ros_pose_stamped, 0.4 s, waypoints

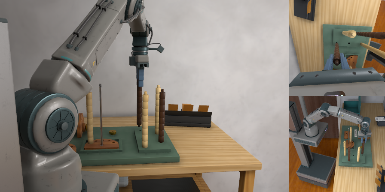R 673 -99 252, 0 0 -100, -92 -38 0, 21. Base. Camera -384 -264 431, 97 13 -21, 14 -99 1
pose: {position: {x: 0.6729, y: -0.0992, z: 0.2520}, orientation: {x: -0.831, y: 0.556, z: -0.002, w: 0.001}}
gripper: {position: 0.0208}
base: {forward: 0.0000, left: 0.0000, turn_left: 0.000}

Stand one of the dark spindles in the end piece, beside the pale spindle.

pose: {position: {x: 0.6222, y: -0.0449, z: 0.2797}, orientation: {x: -0.881, y: 0.472, z: -0.003, w: 0.002}}
gripper: {position: 0.0000}
base: {forward: -0.0001, left: 0.0000, turn_left: 0.000}
